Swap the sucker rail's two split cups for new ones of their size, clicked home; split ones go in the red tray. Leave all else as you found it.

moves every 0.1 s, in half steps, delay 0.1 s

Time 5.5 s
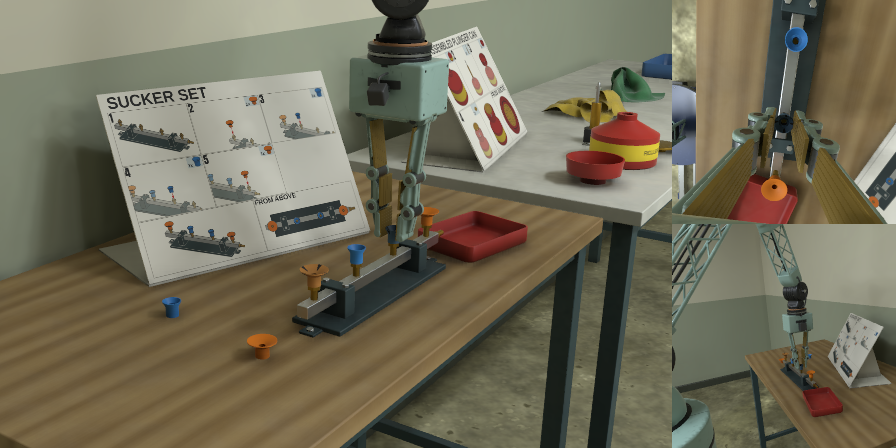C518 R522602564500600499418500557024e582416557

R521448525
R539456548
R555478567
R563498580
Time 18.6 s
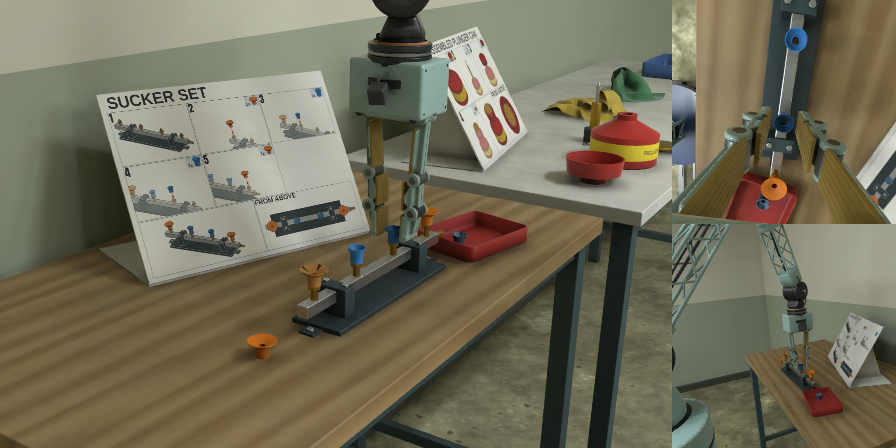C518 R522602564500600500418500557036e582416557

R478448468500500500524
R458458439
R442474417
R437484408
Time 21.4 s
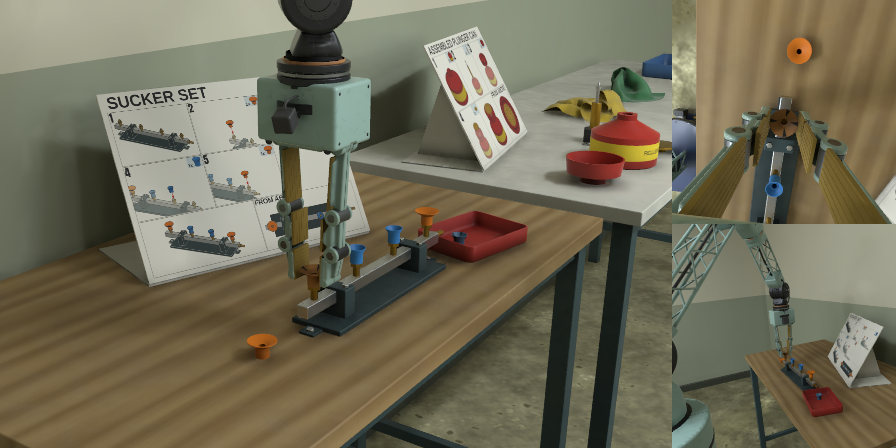C518 R493603523500600500418500557036e569428531

hold
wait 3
R500490500
R502476502
R512452514
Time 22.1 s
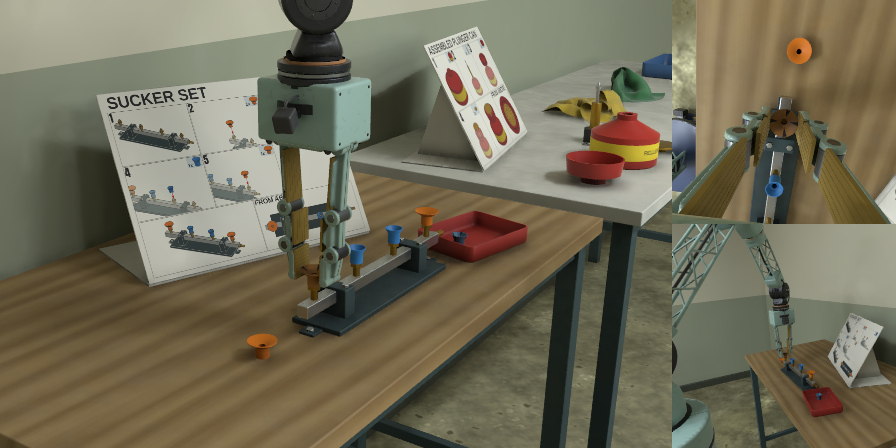C518 R493602523500600500418500557036e569428531

R526444532
R548458558
R563480578
R570498589
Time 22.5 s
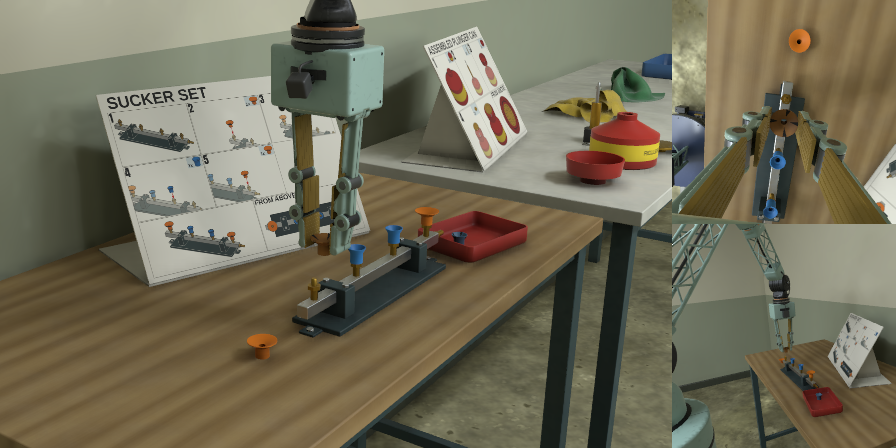C518 R498592529499600500418499557036e577420536

R573500592
R574500590
R574502590
R574500590
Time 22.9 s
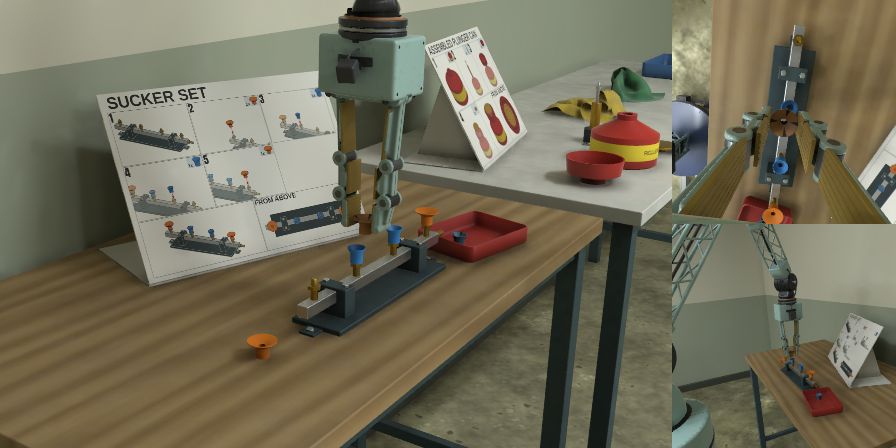C518 R512592547499600498418500557036e585413547

R574502590
R574500590
R574500590
R574500590
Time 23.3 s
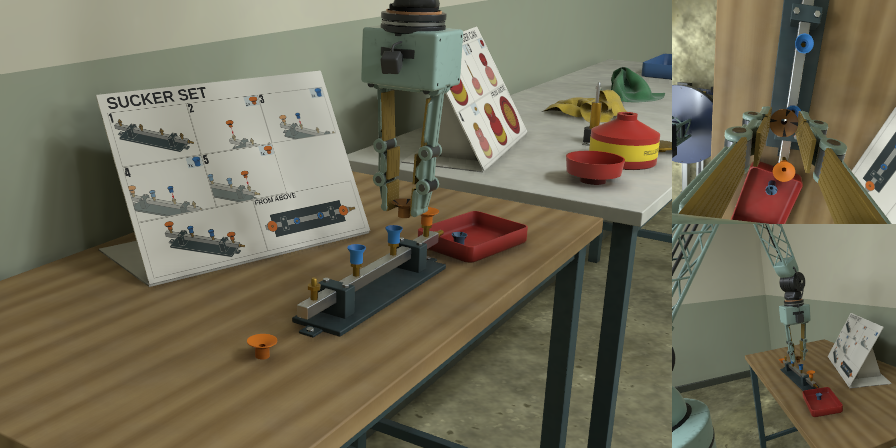C518 R527592566498600498418500557036e592409558

R574500590
R574502590
R574502590
R574502590
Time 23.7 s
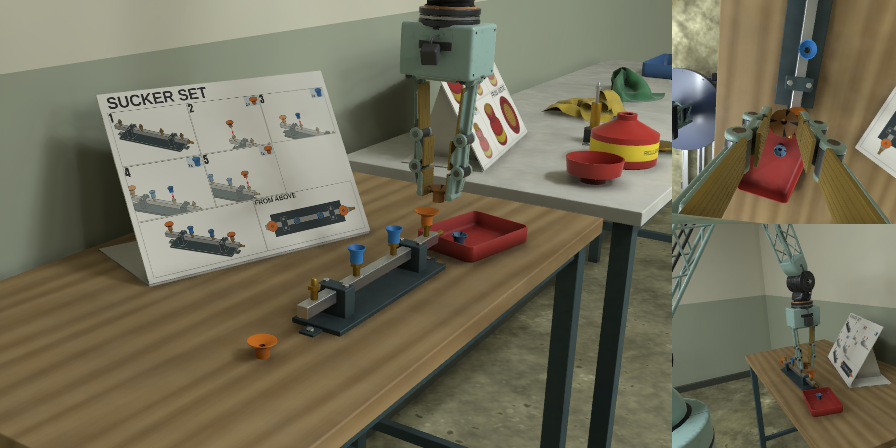C518 R542592584499600498418500557036e600405569

R574506590
R572512589
R568520587
R556542569
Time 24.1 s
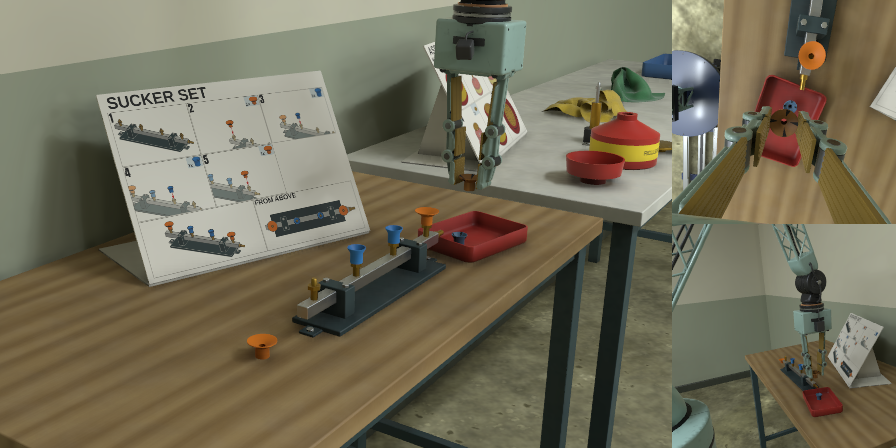C518 R557593603498600498418500557036e607404581

R539564548
R519568523
R507552509
R500528500
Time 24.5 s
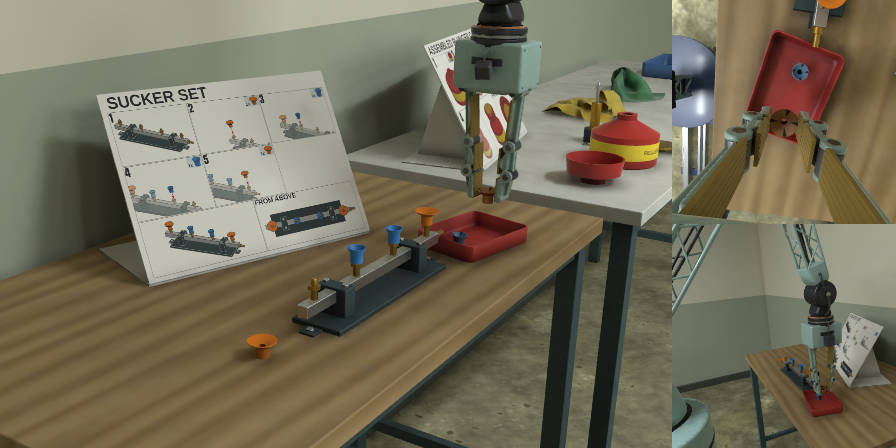C518 R565604614500600498418501557036e603410593

hold
hold
hold
R500524500
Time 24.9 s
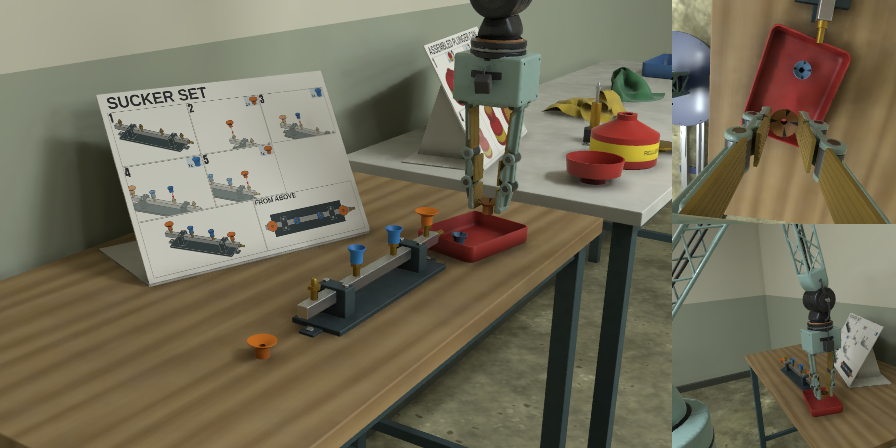C518 R565607614500600500418500557036e600412594

R500542500
R498550502
R500538500
R500526500
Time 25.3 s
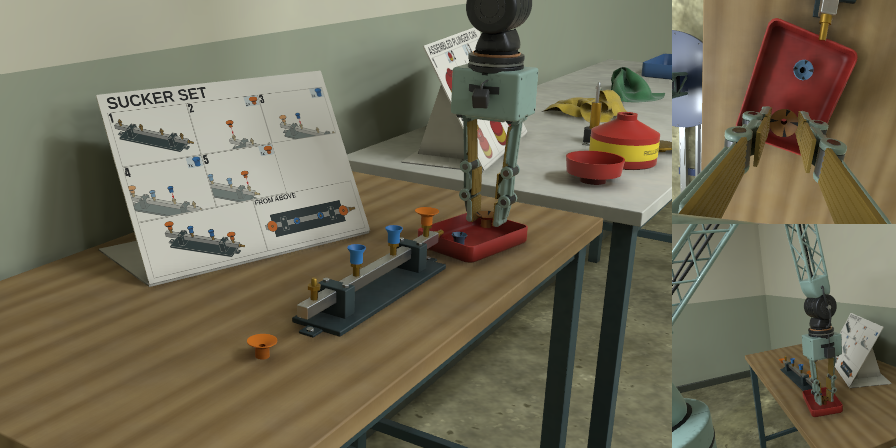C518 R565614614501600499418501557036e595417597

R500516500502500502512
R502506500
hold
hold
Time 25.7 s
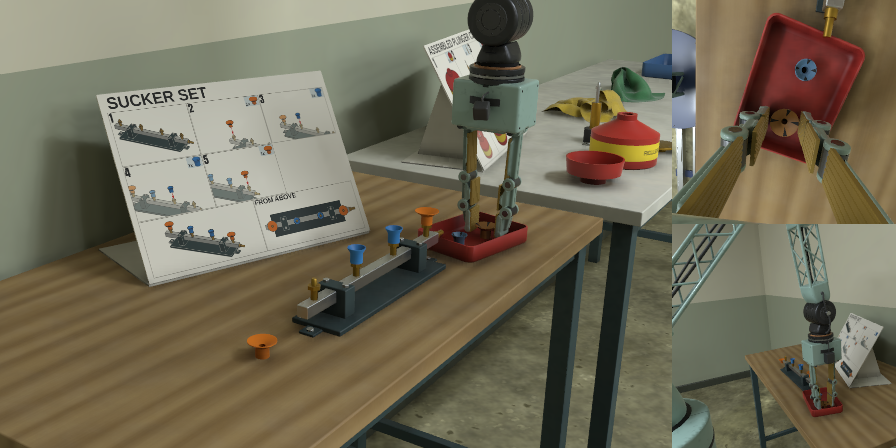C518 R565618614500600500418500557048e592419598

R500494498
R500472500
R500442500500500500512
R497414495
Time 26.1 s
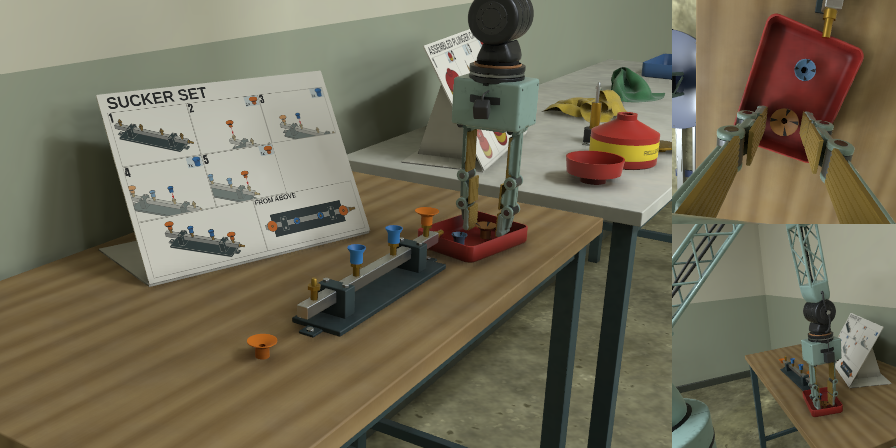C518 R565616614500600500418500557048e594418597

R488404486
R467422461
R445452435
R429478417498500498500
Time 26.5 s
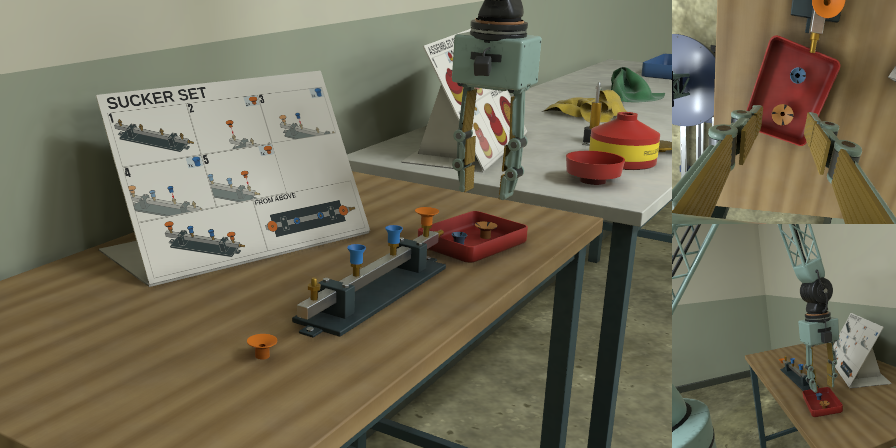C518 R563598611499600501418499557060e606406587

R426488412
R426492410
R427498408
R426500410
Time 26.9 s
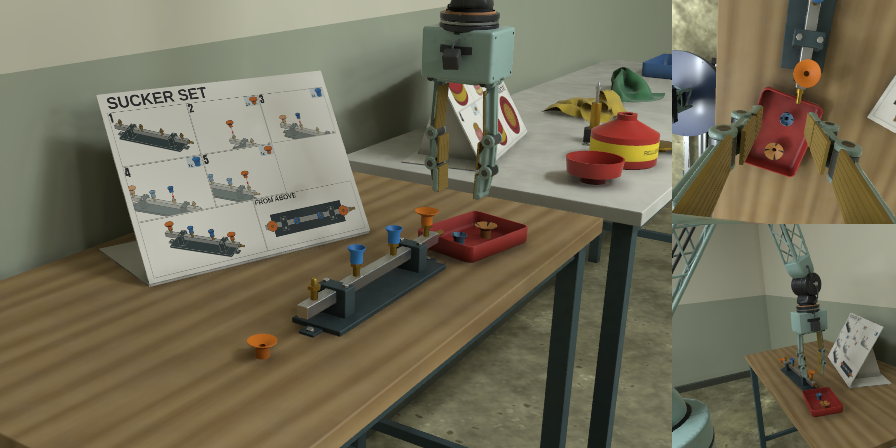C518 R549595593501600501418500557060e601406574

R426502410
R426502410
R426502410
R426502410
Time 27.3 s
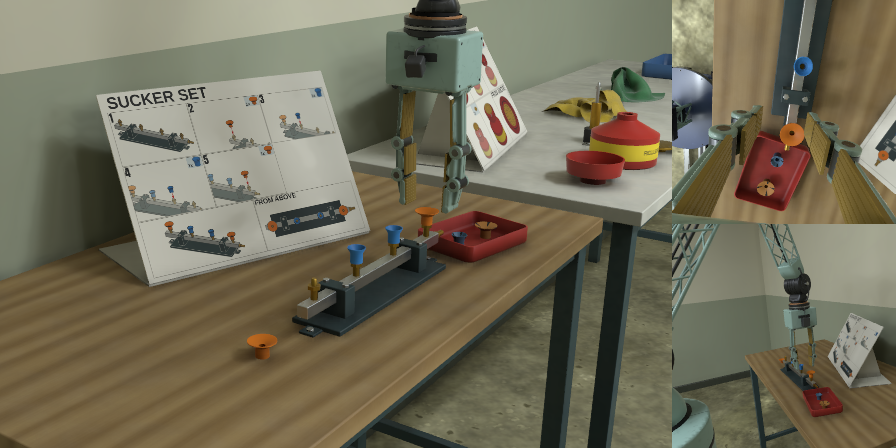C518 R534595575501600502418500557060e593409562

R426502410
R426502410
R426502410
R427502408
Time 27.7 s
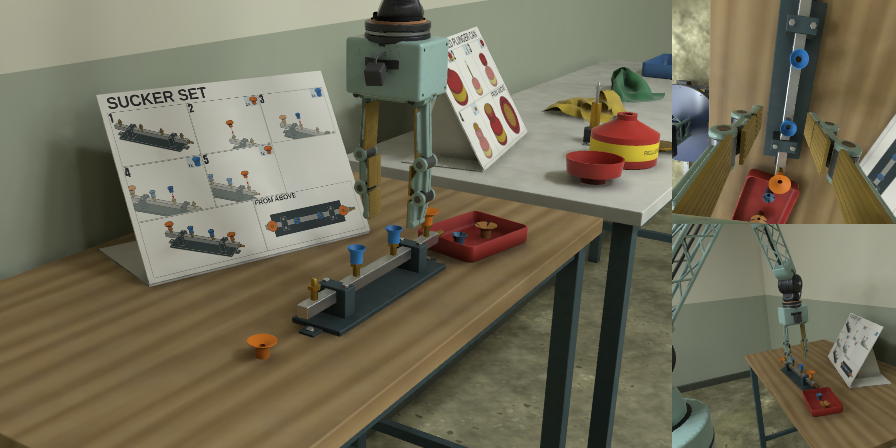C518 R519594557501600502418500557060e586413551

R427502408
R426502410
R424506410
R428512411
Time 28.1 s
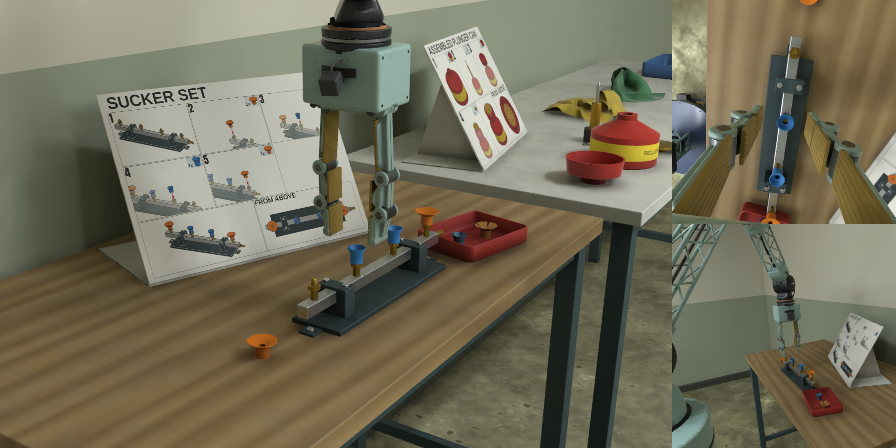C518 R505595539501600501418500557060e579419540

R428522411
R428530414
R430534415
R433536417
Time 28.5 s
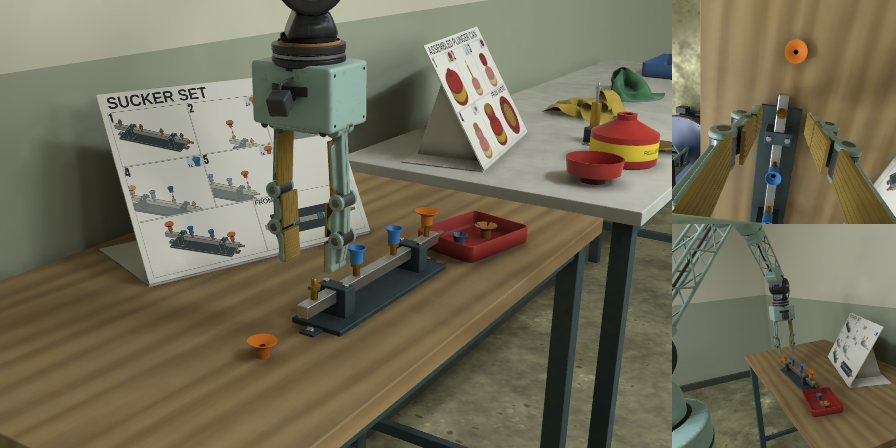C518 R490598521501600501418500557060e570428530

R440538426
R455536447
R471534465
R486522484
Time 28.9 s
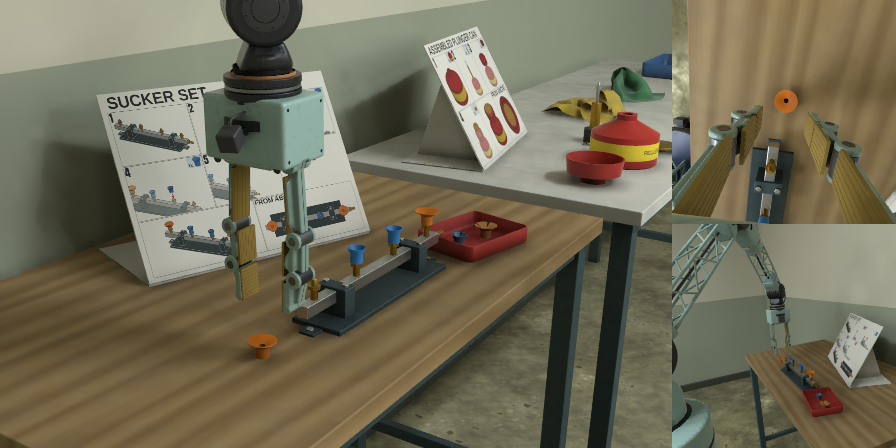C518 R479605506502600501418501557060e561438521

R495510493
hold
hold
R500524500
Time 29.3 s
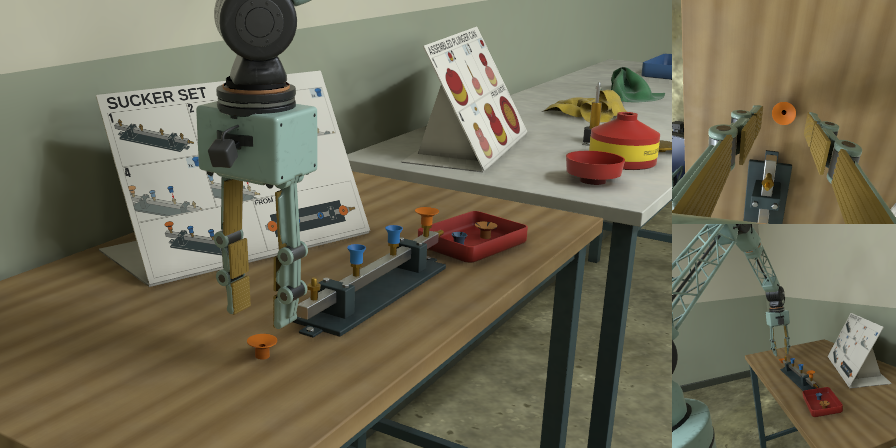C518 R477608504500600500418500557060e560440520

R500544500
R498554500
R498542500500500500488
R500526500
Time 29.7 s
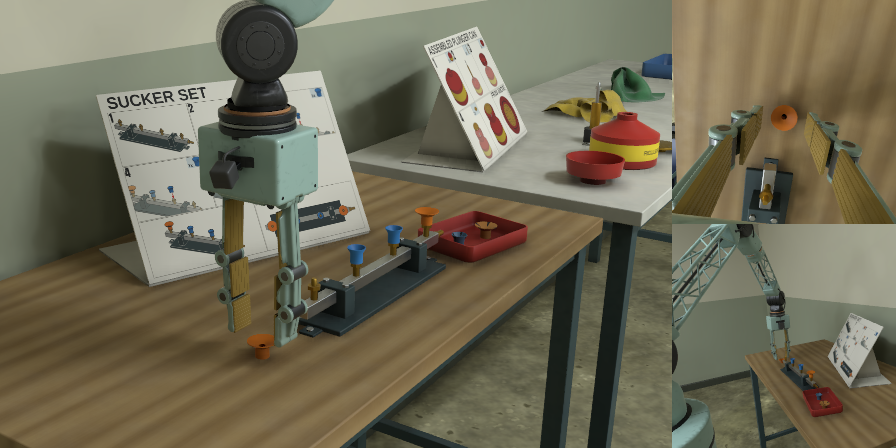C518 R477615504500600500418500557060e557445520

R500520500
hold
R500502500
hold
